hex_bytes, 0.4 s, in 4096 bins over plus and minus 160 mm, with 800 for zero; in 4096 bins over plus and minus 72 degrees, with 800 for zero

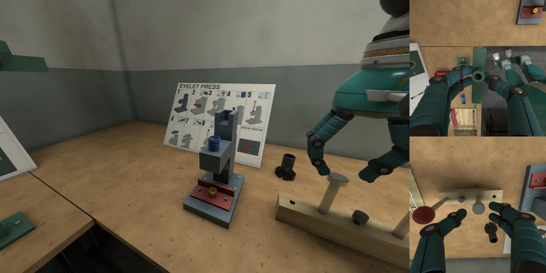R 231 135 187, 0 100 0, -90 0 43, 40, tips 0 -29 146, 12 28 147, -12 28 147. L -279 -30 201, -1 100 -1, 87 1 -49, 14, tips 0 16 145, 12 -15 146, -12 -15 146. Base. Head 11 23. Camera 284, 0 39 92, 100 0 0

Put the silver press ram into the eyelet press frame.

80180A8B3800800800AF6800800800800800800800800800800800800800800800FFF800800800800800800800800800800800800800800
